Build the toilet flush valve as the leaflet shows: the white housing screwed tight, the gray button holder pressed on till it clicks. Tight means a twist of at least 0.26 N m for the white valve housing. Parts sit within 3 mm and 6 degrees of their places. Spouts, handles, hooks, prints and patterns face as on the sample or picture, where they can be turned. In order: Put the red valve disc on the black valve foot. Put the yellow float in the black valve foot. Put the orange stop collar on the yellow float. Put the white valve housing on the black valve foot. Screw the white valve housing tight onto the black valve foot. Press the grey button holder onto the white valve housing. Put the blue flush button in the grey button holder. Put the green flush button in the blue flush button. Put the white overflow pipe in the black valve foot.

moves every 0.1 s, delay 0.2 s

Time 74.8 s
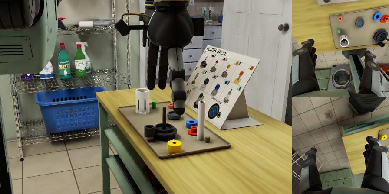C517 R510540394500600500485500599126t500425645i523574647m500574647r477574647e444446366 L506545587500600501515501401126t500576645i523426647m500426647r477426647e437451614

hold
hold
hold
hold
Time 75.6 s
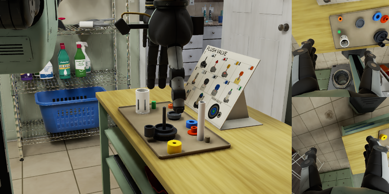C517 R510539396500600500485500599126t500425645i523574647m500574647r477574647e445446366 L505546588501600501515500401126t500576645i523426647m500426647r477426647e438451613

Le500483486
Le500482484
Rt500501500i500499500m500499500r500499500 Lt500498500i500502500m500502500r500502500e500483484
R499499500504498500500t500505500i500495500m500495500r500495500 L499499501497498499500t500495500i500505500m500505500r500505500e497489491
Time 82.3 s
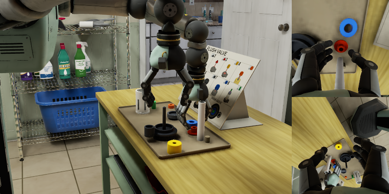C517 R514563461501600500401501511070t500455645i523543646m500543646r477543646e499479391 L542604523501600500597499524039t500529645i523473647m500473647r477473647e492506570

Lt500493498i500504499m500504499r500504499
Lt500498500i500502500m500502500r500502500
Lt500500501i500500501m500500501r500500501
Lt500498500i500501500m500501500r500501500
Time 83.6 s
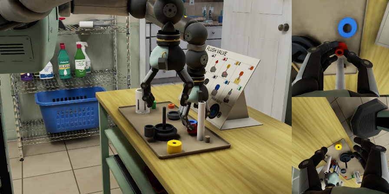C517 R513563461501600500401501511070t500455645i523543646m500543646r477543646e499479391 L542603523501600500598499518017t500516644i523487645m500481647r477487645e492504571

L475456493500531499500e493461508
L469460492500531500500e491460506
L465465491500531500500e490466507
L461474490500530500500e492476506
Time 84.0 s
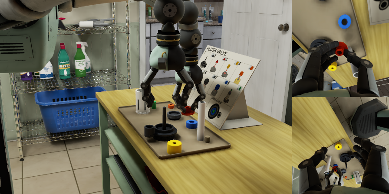C517 R513563461501600500401500511070t500455645i523543646m500543646r477543646e499479391 L534585521502600500597498477017t500516644i523487645m500481647r477487645e490487575

L461485490500527501500e494485504
L473498493500520501500
L486507496500513500500
L495507498
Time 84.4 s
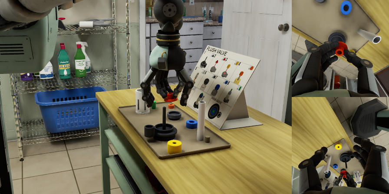C517 R513563461501600500401501511070t500455645i523543646m500543646r477543646e499479391 L518574516502600499578498437017t500516644i523487645m500481647r477487645e486475578

hold
hold
hold
L500501500501500504500
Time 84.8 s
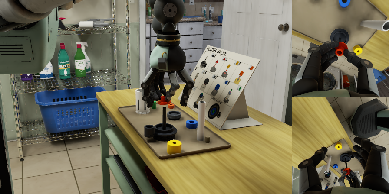C517 R513563461501600500401501511070t500455645i523543646m500543646r477543646e499479391 L515576515502600499570498428017t500516644i523487645m500481647r477487645e486476577

L501504500503500507500
L501507499503500505500
L500510500502499503500
L499513501t500496499m500509497
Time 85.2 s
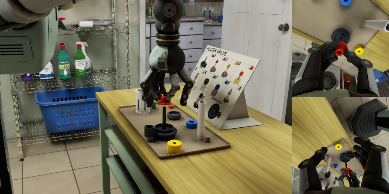C517 R513563461501600500401501511070t500455645i523543646m500543646r477543646e499479391 L515577515497600501570503428017t500516644i523487645m500481647r477487645e487476575

L499515501
L498522501
L499528501
L499531500
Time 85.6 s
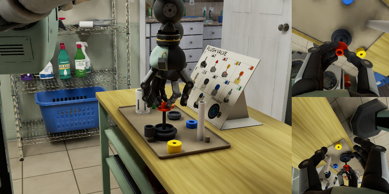C517 R513563461501600500401501511070t500455645i523543646m500543646r477543646e499479391 L516583515494600503570506429017t500516644i523487645m500481647r477487645e489480572

L499528500
L499521500
L499512501
L498505501
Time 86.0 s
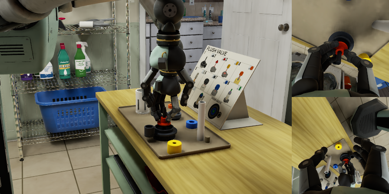C517 R513563461501600500401501511070t500455645i523543646m500543646r477543646e499479391 L516596515494600503570506429017t500517644i523487645m500482647r477487645e491489570

hold
hold
L499499500
hold
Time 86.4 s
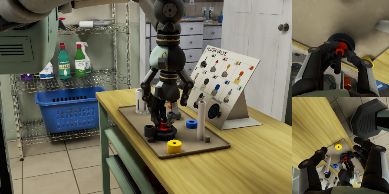C517 R513563461501600500401501511070t500455645i523543646m500543646r477543646e499479391 L515600515494600503570506429017t500517644i523487645m500482647r477487645e492491570

Rt500501500i500499500m500499500r500499500 Lt500497499m500504499
Rt500505500i500497500m500497500r500497500 L499499500500499499500t500500499m500501500
Rt500501500i500499500m500499500r500499500 L499499501500498499500t500501500i500499500m500499500r500499500
Rt500505500i500497500m500497500r500497500 Lt500501500
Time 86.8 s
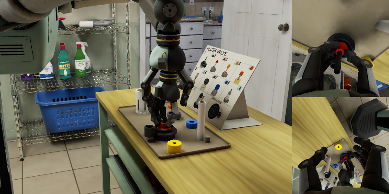C517 R513563461501600500401501511070t500455645i523543646m500543646r477543646e499479391 L515600515494600503570506429017t500517644i523487645m500482647r477487645e492491570

R500502504t500499500i500501500m500501500r500501500e502497505 Lt500501500i500498500m500499500r500498500
R502506511500502500500e505493513 L499500500t500502500i500498500m500499500r500498500
R505515519500506500500i500501500m500501500r500501500e509491523 L499496500t500506500i500494500m500495499r500494500
R507529527500509500500t500499500e514494535 L499489501500502500500t500508501i500490501m500493500r500490501
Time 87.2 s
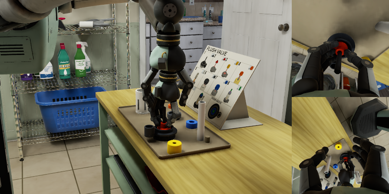C517 R513564462501600500401501511064t500458645i523541646m500541646r477541646e499478391 L515600515495600503572506430020t500518644i523486645m500480647r477486645e492491570

R509538530500512500500e517503540 L500476501m500495500
R509543529500513500500e518518538 L500464501i500493501r500493501
R507546527500513500500e517528535 L497457508500494500500t500503500
R506546524500512500500e514536529 L492459521501482499500
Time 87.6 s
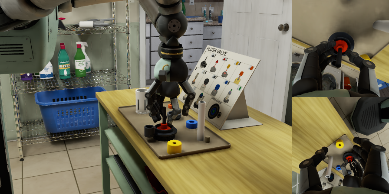C517 R517575472500600500403500524067t500457645i523541646m500541646r477541646e505476405 L516595515495600503570506429032t500524645i523478646m500475647r477478646e491488571

R504539519500510500500e510535522 L489465533501473498500e482481536
R502527512500507499500 L488472541501470498500e477479540
R500515506500504499500 L486476545501469498500i500499500r500499500e473478540
R499506501 L485480546501469498500e470486541
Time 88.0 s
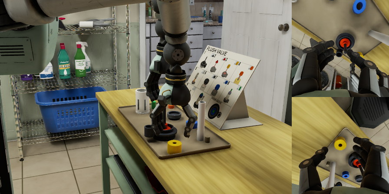C517 R520595483499600500409499541067t500457645i523541646m500541646r477541646e511490418 L513578523496600502585504447034t500527645i523475646m500474647r477475646e485478582

L485481547500470498500e467491541
L485483548500470499500e464488537
R499499500 L486485546500471499500e464491533
L486488545500471499500e465499531
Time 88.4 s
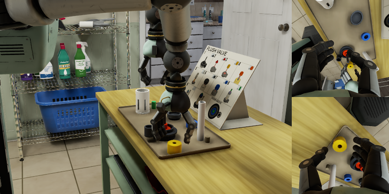C517 R520599484500600500410500544067t500457645i523541646m500541646r477541646e511493420 L507568543499600501600501492035t500527645i523475646m500474647r477475646e471470600

L488492537500477499500
L492496525501484499500
L496499514501491500500
L498499504
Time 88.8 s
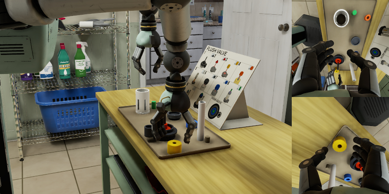C517 R520599484500600500410500544067t500457645i523541646m500541646r477541646e511493420 L501563562501600500594499533035t500527645i523474646m500474647r477474646e454469615

hold
hold
hold
hold
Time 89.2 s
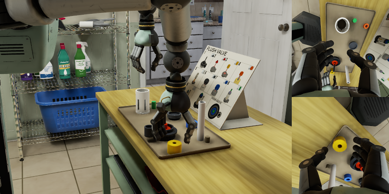C517 R520599484500600500410500544067t500457645i523541646m500541646r477541646e511493420 L500563566501600500592499540035t500527645i523474646m500474647r477474646e452470617

hold
L500498499
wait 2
R499499499
hold
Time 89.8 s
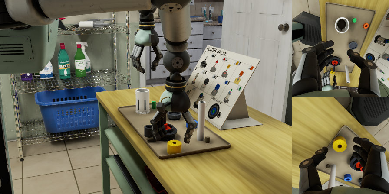C517 R520599484500600500410500544067t500457645i523541646m500541646r477541646e511493420 L500563566501600500592499540035t500527645i523474646m500474647r477474646e452470617

Lt500501500
Lt500507503i500493502m500493502r500488503
Lt500523505i500478504m500478504r500464503
Lt500539503i500464503m500466503r500446496
Lt500539499i500463499m500459498r500442486
Lt500532496i500472497m500470496r500460484
Lt500520495i500483496r500478488
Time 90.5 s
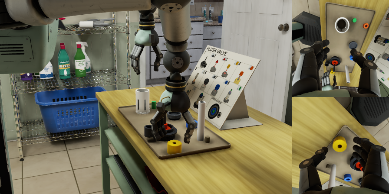C517 R520599484500600500410500544067t500457645i523541646m500541646r477541646e511493420 L500563566501600500592499540069t500544649i523456651m500456651r477445650e452470617

Lr500487491
Lt500505498r500491494
R500501499t500502500i500498500m500498500r500498500 Lt500502499r500493495
R501508499500500499500t500505500i500495500m500495500r500495500
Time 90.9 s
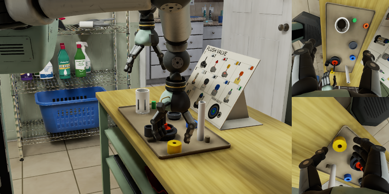C517 R520599484500600500410500544067t500457645i523541646m500541646r477541646e511493420 L500563566501600500592499540126t500574646i523428647m500427647r477404635e452470617

R501515500t500509500i500491500m500491500r500491500
R500515500499500499500t500511500i500489500m500489500r500489500
R500512499t500505500i500497500m500497500r500497500
R499506499t500504499i500498500m500498500r500498500
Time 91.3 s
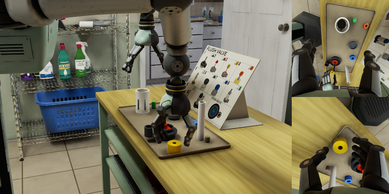C517 R521602485500600500410500544059t500460645i523538646m500538646r477538646e512495420 L500563566501600500592499540126t500576645i523427647m500427647r477398630e452470617

R499502499t500501500i500499500m500499500r500499500
Rt500505500i500495500m500495500r500495500
hold
Rt500501500i500499500m500499500r500499500
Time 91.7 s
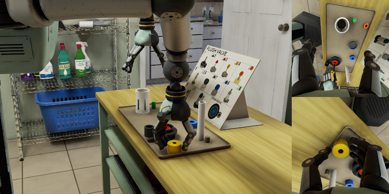C517 R521606485501600499410501544048t500467645i523533647m500533647r477533647e512497422 L500563566501600500592499540126t500576645i523427647m500427647r477398629e452470617

Rt500504499i500498500m500498500r500498500
R499497500t500507498i500497499m500496499r500497499 Lt500498500i500502500m500501500
R499491500t500510498i500495499m500495499r500495499 L503500503500503500500t500495500i500505500m500504500
R499484502t500508498 L509502508500507500500t500491500i500508500m500508500
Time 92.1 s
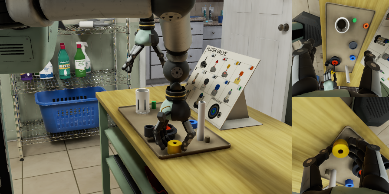C517 R521606484501600499410502544043t500469645i523529647m500530647r477529647e512497422 L500563566501600500592499540126t500576645i523427647m500427647r477398629e452470617

R497472510i500497500m500493499r500497500 L517507515500513500500t500490500i500510500m500510500
R495462518t500506499i500498500m500491499r500498500 L524512522500520499500t500490499i500511499m500510499
R494458525t500504499m500493499 L527518526500523499500t500491499i500511499m500510499
R492457530501500500500t500503500e498476521 L527524526500525500500t500493500i500511500m500510500
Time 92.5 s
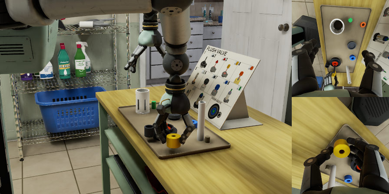C517 R521599486501600499410502544040t500473644i523525646m500531647r477525646e512493422 L504565570501600500596499529115t500568645i523435647m500434647r477398629e452471617

R491458533t500502500i500501500m500494499r500501500e495468528 L526529524501526500500t500494500i500511500m500511500
R491462535t500501500e493468533 L524532522501526499500t500494500i500511500m500511500e515519496
R491472536t500501500i500502500m500495499r500502500e494480535 L519535518500526499500t500493500i500512500m500511500e514524497
R491483536t500501500i500502501r500502501e495492534 L515539515500525499500t500492500i500512500m500511500e514528497
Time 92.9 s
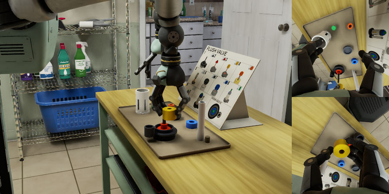C517 R517581499502600500410502544040t500473644i523524646m500531647r477524646e510481431 L516575581500600500600500493095t500559645i523448647m500447647r477398629e457475615

R494498523m500496499 L511539510500524499500t500491500i500512500m500512500e512528497
R497509509t500501500 L507536506500522499500t500490500i500505500m500511500e509527498
R499509501 L503527502501516499500t500490500i500505500m500505500e507522498
L500516499500509499500t500490500i500503500m500504500e504511498
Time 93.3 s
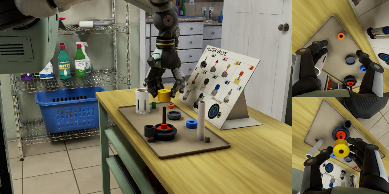C517 R514573513502600499410502544040t500472645i523526646m500530647r477526646e508476444 L524592589500600500590499456074t500552645i523462646m500460647r477398629e463487614

R498499498t500501500 L499506499500505499500t500491500e502504499
Lt500491500
L499499499t500498499i500504499m500504499r500501501
Lt500499500i500501500m500501500r500500499
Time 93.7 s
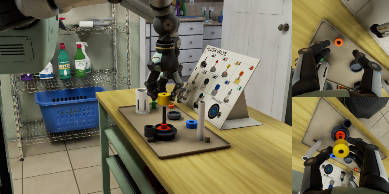C517 R514576514502600499410502544041t500471645i523526647m500530647r477526647e508477445 L525601590501600500581499441058t500541645i523466647m500466647r477398629e464493614

Ri500501500m500497500r500501500 Lt500498500r500500499
Lt500496499i500501500m500501500r500500499
Lt500493499i500504500m500504500r500502502
L499498499t500498500i500499500m500499500r500499500
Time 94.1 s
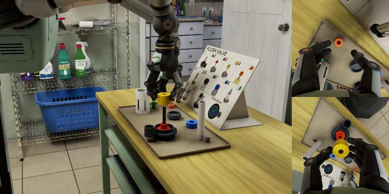C517 R514576514502600499410502544041t500471645i523526647m500530647r477526647e508477445 L525601590501600500581499441052t500538645i523468646m500468647r477398630e464493614

Lr500500501
Lr500499499
Lm500499500
hold
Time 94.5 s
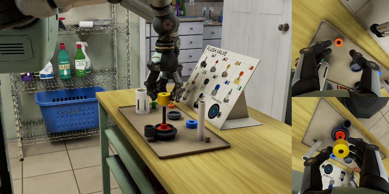C517 R514576514502600499410502544041t500471645i523527647m500530647r477527647e508477445 L525601590501600500581499441049t500534645i523468646m500468647r477397629e464493614

R500501499500499500500
R500504498500498500500
R500507498
R499510498501499500500
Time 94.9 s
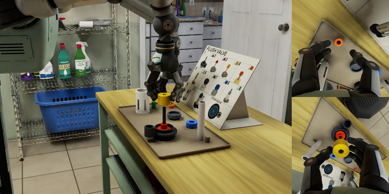C517 R514576514502600499410502543041t500471645i523527647m500530647r477527647e508477445 L525601590501600500581499441050t500535645i523467646m500467647r477398629e464493614

R499513499
R499517499
R499521499
R499526499
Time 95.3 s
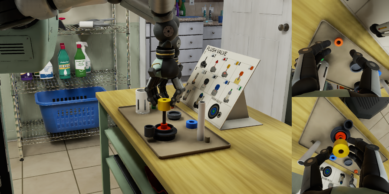C517 R514582514501600500409501542041t500471645i523527647m500530647r477527647e509480445 L525601590501600500581499441050t500535645i523467646m500467647r477398629e464493614

R499524499
R499517498500500499500
R499509498
hold
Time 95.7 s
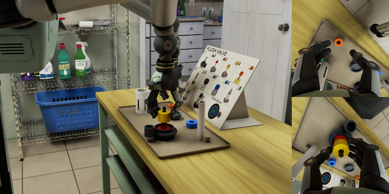C517 R514592514501600500409501542041t500471645i523527647m500530647r477527647e510487447 L525601590501600500581499441050t500535645i523467646m500467647r477398629e464493614

hold
R499499499
hold
Rt500501500m500498500 L499502501t500496500i500503500m500503500
Rt500500501m500500501 L499509506t500493500i500507500m500507500
Rt500499500i500501500m500501500r500501500 L499515507t500490500i500510500m500510500
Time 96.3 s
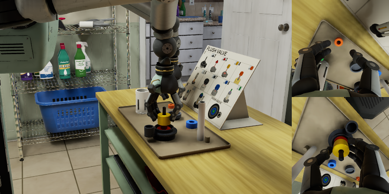C517 R514594513502600500409502542041t500471645i523527647m500530647r477527647e510489447 L525601590501600500581499441050t500535645i523467646m500467647r477398629e464493614

L499518503t500488500i500511500m500512500
Rt500499499i500502500m500501499r500502500 L499514499501500500500t500488500i500511500m500512500
Rt500498500i500502500m500502500r500502500 Lt500488500i500511500m500512500
Rt500494500i500506500m500505500r500506500 L499500499500500500500t500497499i500501500m500502499r500500501
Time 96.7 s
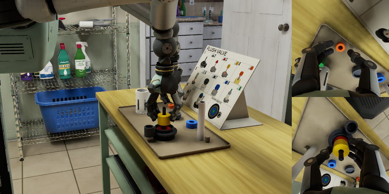C517 R514594514502600500409502542043t500470646i523528647m500531647r477528647e510489447 L525607592501600500581499441033t500527645i523476646m500476647r477398629e465496614

Rt500492500i500508500m500508500r500508500 Lt500495498i500503499m500504498r500502502
Rm500506500 Lt500491496i500504498m500507497r500505504
Ri500505500m500503500r500505500 Lt500490496i500507498m500509497r500506505
Lt500490496i500506498m500511497r500506505
